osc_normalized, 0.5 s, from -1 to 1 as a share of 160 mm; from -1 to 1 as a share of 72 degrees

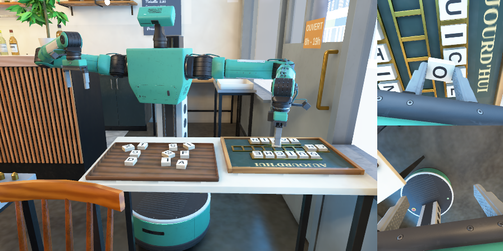R 387 -299 255, 0 0 -100, -18 -98 0, 110. L 421 624 73, 1 -1 -100, 100 -5 1, 43. Base. Camera 1423 530 429, -92 -25 -30, -26 97 -1

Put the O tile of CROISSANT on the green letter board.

[0.000, 0.002, 0.000, 0.000, 0.000, 0.000, -1.00, -0.380, 0.543, -0.086, 0.005, 0.002, 0.190, 0.38, 0.000, 0.000, 0.000]
